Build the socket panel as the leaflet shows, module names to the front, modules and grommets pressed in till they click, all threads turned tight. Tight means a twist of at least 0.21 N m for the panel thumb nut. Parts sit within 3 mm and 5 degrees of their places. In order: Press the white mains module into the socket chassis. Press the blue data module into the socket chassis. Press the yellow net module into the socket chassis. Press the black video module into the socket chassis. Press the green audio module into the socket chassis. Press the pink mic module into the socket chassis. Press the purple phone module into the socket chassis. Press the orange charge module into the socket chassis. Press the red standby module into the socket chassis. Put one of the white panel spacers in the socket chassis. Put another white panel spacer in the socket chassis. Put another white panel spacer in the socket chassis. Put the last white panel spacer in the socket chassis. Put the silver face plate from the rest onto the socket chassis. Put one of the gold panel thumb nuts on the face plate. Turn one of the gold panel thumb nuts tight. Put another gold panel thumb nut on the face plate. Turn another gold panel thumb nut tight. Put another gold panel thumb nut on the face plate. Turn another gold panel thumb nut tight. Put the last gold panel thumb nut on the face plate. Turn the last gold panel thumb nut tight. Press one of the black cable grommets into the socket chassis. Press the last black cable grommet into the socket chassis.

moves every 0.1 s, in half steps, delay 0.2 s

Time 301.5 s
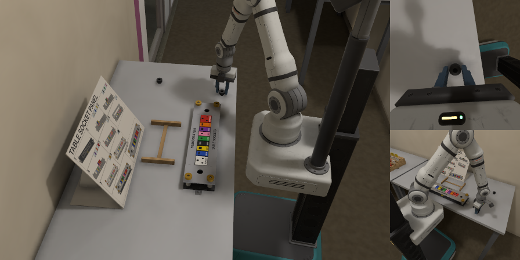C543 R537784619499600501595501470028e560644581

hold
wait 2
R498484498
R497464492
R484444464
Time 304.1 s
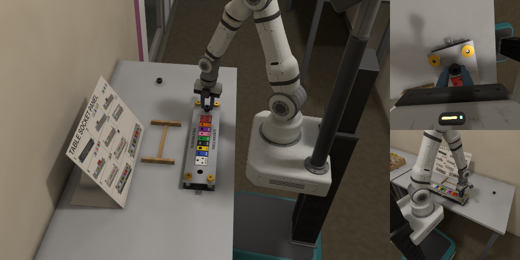C543 R518774576499600500596501471028e555633552

R500510500
hold
R500502500
hold
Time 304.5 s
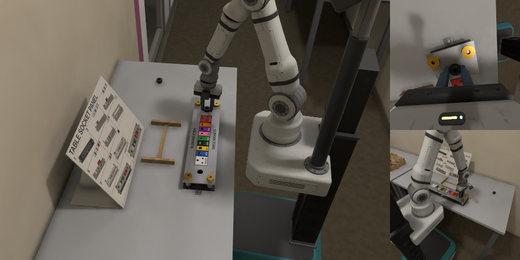C543 R518775576499600500596501471028e554634553

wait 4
R500508500
R500514500
R500520500
R500526500
hold
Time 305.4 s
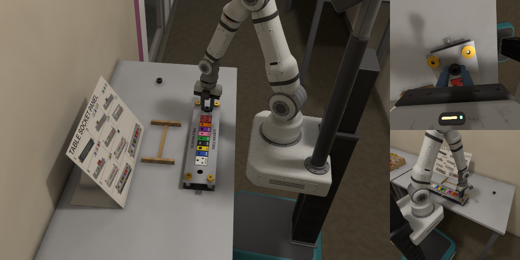C543 R518775576498600500596502471028e553634553

hold
R500520500
R500514500
R500510500
R500508500
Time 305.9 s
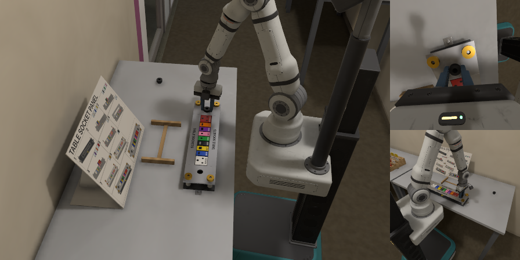C543 R518775576499600500596501471028e553634553

R500506500
R500504500
hold
hold
R500504500500500500512
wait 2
